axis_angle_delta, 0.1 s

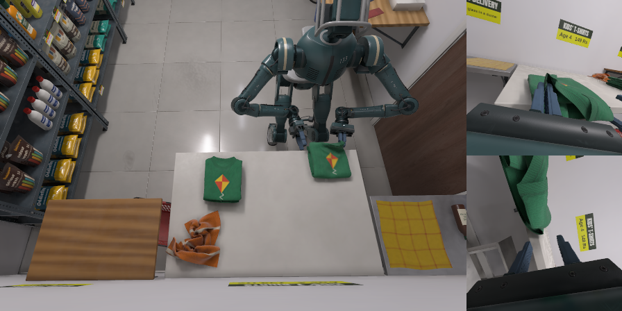R 442 -109 9, 99 17 0, 0 0 100, 50. L 456 82 38, 97 -21 14, -20 -98 -3, 4. Base. Camera 1002 -456 1182, -40 -1 -92, 1 100 -2

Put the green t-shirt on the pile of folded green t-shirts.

right position: 0.3 0.4 0.0; rotation: 0.48 0.85 0.21 0.1
left position: 0.0 0.0 0.0; gripper: 0.5
base: 0.0 0.0 0.0
